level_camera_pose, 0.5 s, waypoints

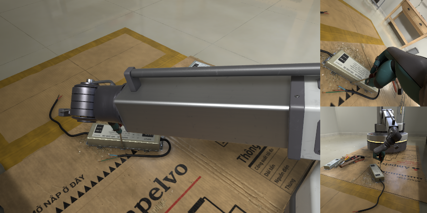R -116 535 516, 15 98 9, 15 -12 98, 7, tips 13 14 125, 20 35 103, 4 37 102, -9 23 77, -17 29 64. Camera 655, 0 68 73, 100 0 0
R471634379515598509515488598007t500500500i500500500m500500500r500500500l500500500

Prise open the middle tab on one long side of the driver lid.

R471636379515598510515488598000t500534492i499489489m499492492
